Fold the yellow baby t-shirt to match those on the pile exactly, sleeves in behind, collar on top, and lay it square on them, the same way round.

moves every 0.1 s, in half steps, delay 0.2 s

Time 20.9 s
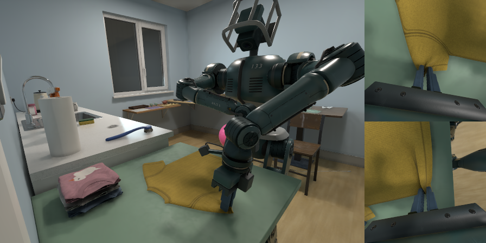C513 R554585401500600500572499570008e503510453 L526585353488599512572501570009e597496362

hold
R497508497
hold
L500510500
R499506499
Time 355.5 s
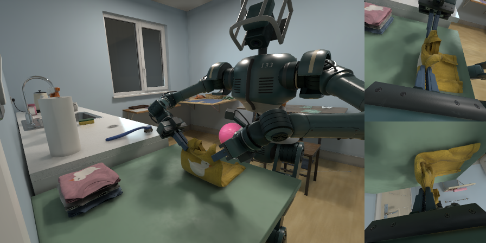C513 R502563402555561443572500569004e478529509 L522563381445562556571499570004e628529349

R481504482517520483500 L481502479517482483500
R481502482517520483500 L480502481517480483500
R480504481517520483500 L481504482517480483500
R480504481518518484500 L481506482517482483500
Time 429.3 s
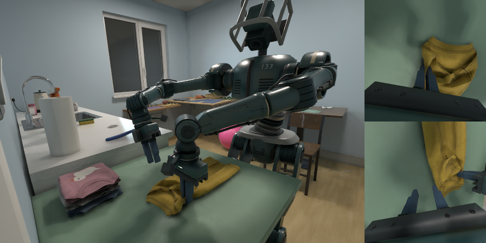C513 R472571395524594475566466433036e477510481 L500585361496600503431495572005e574512368

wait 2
R500502497 L501504499501500501500
R501502496501500501500 L501502499503500503500
R503502494 L500500500507500504500
R503504491503500503500 L500500500510500507500
R504506490504500504500 L500498500513500512500
R507506487506500506500 L500496500515500517500
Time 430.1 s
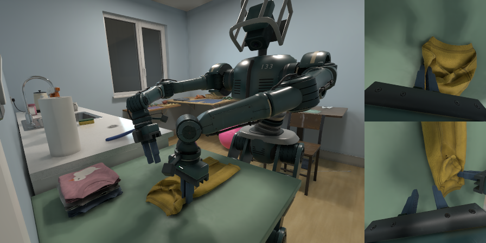C513 R472571394523594476566467432036e477510480 L500585361495600506431492572005e575512367

R505506486506500506500 L501496499517500517500
R505506486507500507500 L500496500519500518500
R507506487507502507500 L499496499519498518500
R507506487506502506500 L500496500519498518500
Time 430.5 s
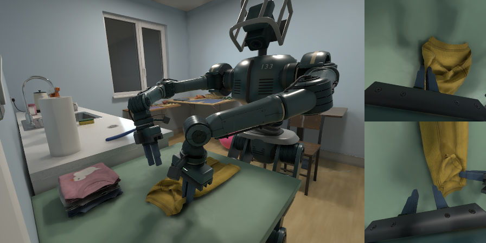C513 R473572392520596479567471431036e479510476 L500585361485598516432478570005e581514362

R508506488506500506500 L500496500519500518500
R507506490506500506500 L500498500519500518500
R508506488507500507500 L499498499519500518500
R507508490507500507500 L500496500519500518500
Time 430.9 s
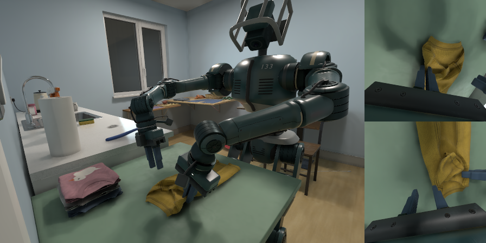C513 R474573389515597484568478430036e481509471 L500584361473592529436461566005e587517358

R505506489506500506500 L500496500517500519500
R505506489506500506500 L500498500517500519500
R508504488506500506500 L499498499519500518500
R508506491506500506500 L500498497519500518500
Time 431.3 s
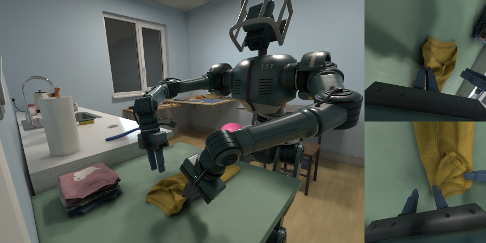C513 R476575387511599489568484429036e483509467 L500583361461583540442444559005e593522356

R507504493506500506500 L500498500519500518500
R505504491506500506500 L500498500517500517500
R505504491506500506500 L500498500514500514500
R506504494504500504500 L501500499512500511500
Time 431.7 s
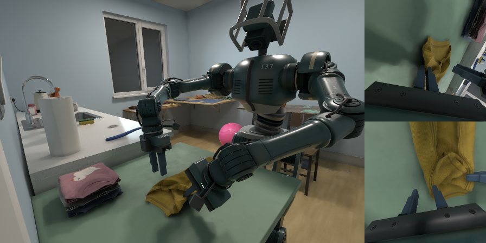C513 R477576385507599493569490428036e486509462 L500583361451571550450430551005e596527356

R503502497503500503500 L500500500509500508500
L500500500506500506500
R500500500 L499498501
hold
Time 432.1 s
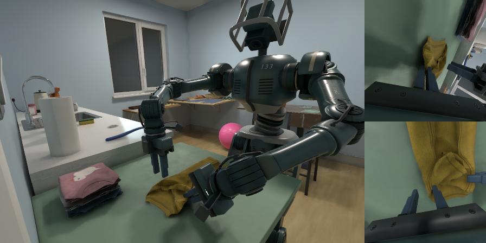C513 R478576384504600496569494428036e488509459 L500583361446563556456422545005e598531357

hold
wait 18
R501502499
R503504497
R504506496
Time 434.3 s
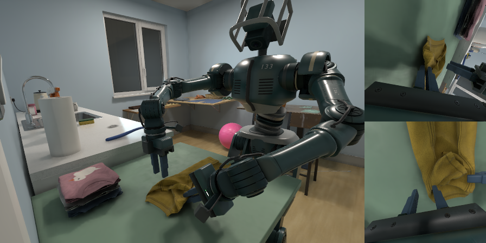C513 R478576384504600496569494428036e488509459 L500583361445562557457421544005e598531357

R504508496
R506510494
R506510494
R504510493
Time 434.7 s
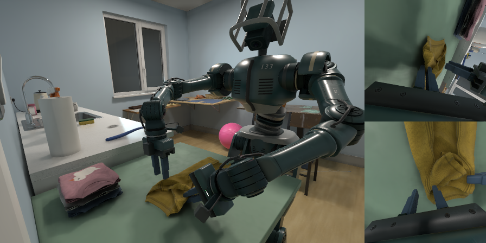C513 R479578383504600496569494428036e489509458 L500583361445562557457421544005e598531357

R503510494
R504510496499498501500
R504510496
R503510494
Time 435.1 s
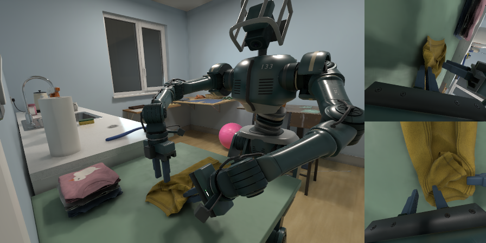C513 R480580382504600496569495428036e490510457 L500583361445562557457421544005e598531357

R503510494
R504510496
R503512497
R501512499
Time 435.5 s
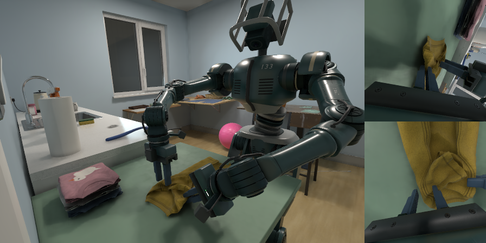C513 R481582381503600496570495429036e491512456 L500583361445562557457421544005e598531357

R500512500
R500510500
R499508499
R500506497
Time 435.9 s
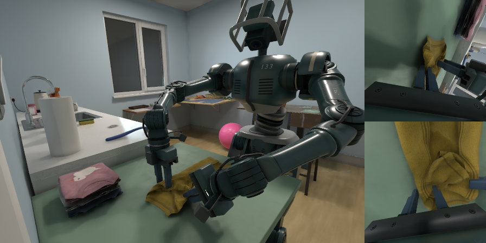C513 R481584380503600496570495429036e491513455 L500583361445562557457421544005e598531357

hold
R500502500
R500500500
hold
hold
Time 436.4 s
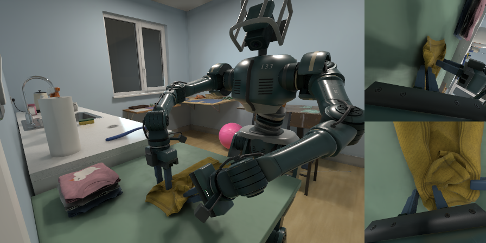C513 R481585380504600496570494429036e492514455 L500583361445562557457421544005e598531357

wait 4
R497502500
R497504500
R500504500
R500504500501500501496
R500506500
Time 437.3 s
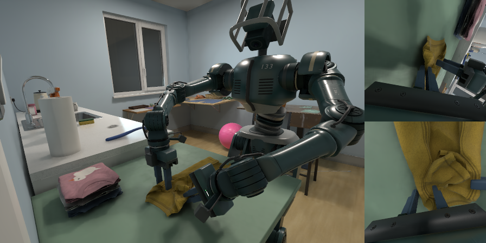C513 R481585380504600496570494429036e492514455 L500583361445562557457421544005e598531357

R500506500500500500493
hold
R497506503501502501496
hold
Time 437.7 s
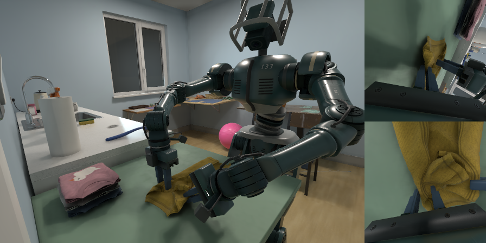C513 R481585380504600495570494429028e492514454 L500583361445562557457421544005e598531357

R499506501501500501496
hold
R499506501500500500497
hold
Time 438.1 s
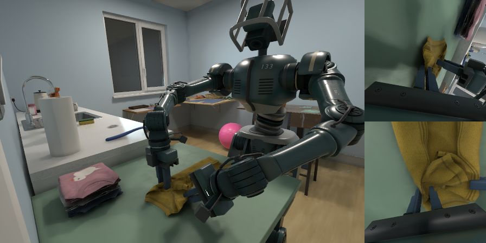C513 R481585380503600496570495429021e492514454 L500583361445562557457421544005e598531357

R497508503503500500497
hold
R497506503501500501496
hold
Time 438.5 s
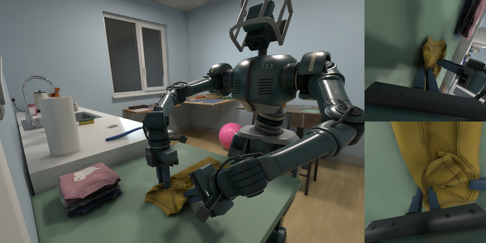C513 R481585380504600496570494429016e492514454 L500583361445562557457421544005e598531357

R497508503501500501494
R499508501501500501494
R499506501
hold
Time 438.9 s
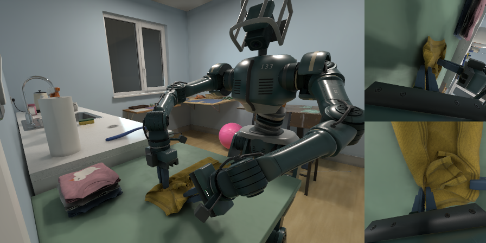C513 R481585380503600496570495429006e492514454 L500583361445562557457421544005e598531357

hold
R499506501500500500490
hold
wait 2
R499508501
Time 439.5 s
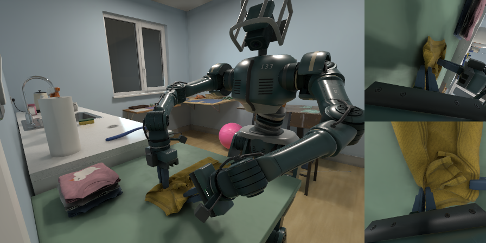C513 R481585380503600495570494429005e492514454 L500583361445562557457421544005e598531357

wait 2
R499504501500500497500
R499500501496500493500
R497498503487500488500
R499496501480500481500
R499496501477502475500
R499496501474500472500
